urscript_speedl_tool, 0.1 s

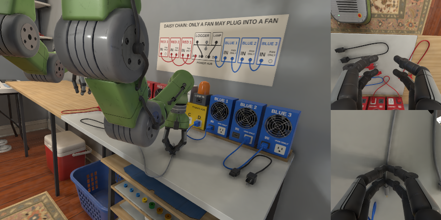R 61 327 666, 0 100 0, -100 0 6, 0, tips 19 -2 147, 18 8 148, -18 7 148, -18 -8 148. L -394 188 941, 5 100 7, -76 0 65, 34, tips 18 25 147, 18 -25 147, -18 -25 147, -18 25 147. Base. Camera 344, 2 26 97, 100 -9 0

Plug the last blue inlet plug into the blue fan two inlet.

speedl(in_tool([-0.054, 0.074, 0.004, 0.01, 0.01, -1.11]), a=5) # right
rq_move(254) # right
set_thumb([0.000, 0.000, 0.000]) # right
set_index([0.000, 0.000, 0.000]) # right
set_middle([0.000, 0.000, 0.000]) # right
set_ring([0.000, 0.000, 0.000]) # right
speedl(in_tool([0.000, 0.000, 0.000, 0.00, 0.00, 0.00]), a=5) # left
rq_move(187) # left
set_thumb([0.000, 0.000, 0.000]) # left
set_index([0.000, 0.000, 0.000]) # left
set_middle([0.000, 0.000, 0.000]) # left
set_ring([0.000, 0.000, 0.000]) # left
set_base([0.000, 0.000, 0.00])
